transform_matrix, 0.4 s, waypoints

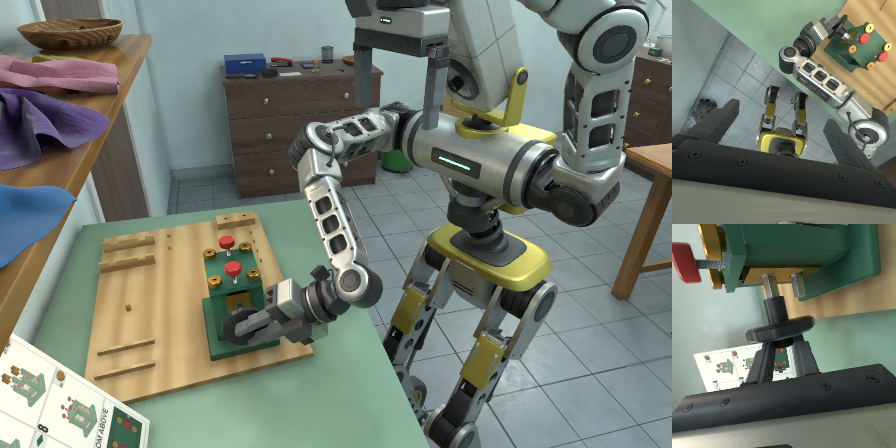R 578 -29 931, 65 -57 -50, -50 18 -85, 25. L 392 94 1305, 0 0 -100, 0 -100 0, 110. Base. Camera 830 507 1486, -54 -66 -51, -77 64 0
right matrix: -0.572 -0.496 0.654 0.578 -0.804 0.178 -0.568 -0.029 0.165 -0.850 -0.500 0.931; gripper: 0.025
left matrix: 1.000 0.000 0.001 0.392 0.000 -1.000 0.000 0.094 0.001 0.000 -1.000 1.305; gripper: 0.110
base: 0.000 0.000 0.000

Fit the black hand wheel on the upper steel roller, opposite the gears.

right matrix: -0.571 -0.497 0.653 0.576 -0.804 0.177 -0.568 -0.032 0.166 -0.850 -0.500 0.930; gripper: 0.000
